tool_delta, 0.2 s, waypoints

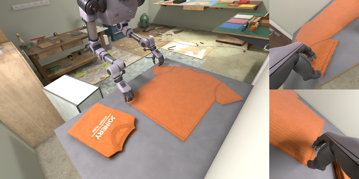R -109 658 713, 0 100 0, 70 0 -71, 43, tips 15 18 124, 23 76 125, 5 76 125, -13 77 122, -34 77 110. L 157 659 1155, 0 100 0, -70 0 71, 43, tips 15 -18 124, 23 -76 126, 5 -76 125, -13 -77 122, -34 -77 109. Base. Camera 696, -6 64 77, 100 10 0

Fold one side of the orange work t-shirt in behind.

R501501519500500500501t500499500i500500501m500500500r500500500l500499500 L498499518501501500499t500500500i500500500m500500500r500500500l500500500 B500500500
